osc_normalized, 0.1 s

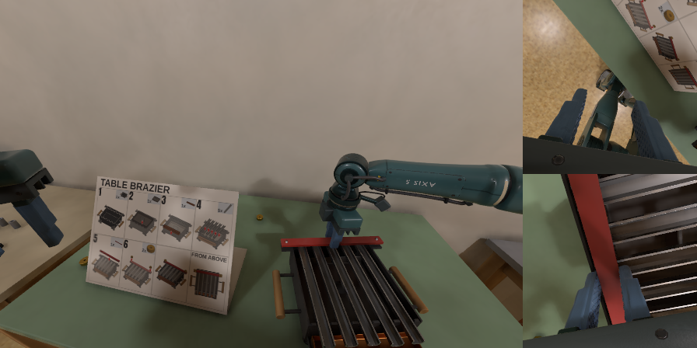R 441 -213 128, -1 0 -100, -100 2 1, 22. L 299 310 313, 0 0 -100, 41 -91 0, 50. Base. Camera 120 -5 508, 88 -5 -48, -5 -100 0

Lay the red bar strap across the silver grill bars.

[0.001, 0.004, -0.008, 0.000, 0.000, 0.000, 0.99, 0.000, 0.000, 0.000, 0.000, 0.000, 0.000, 0.10, 0.000, 0.000, 0.000]
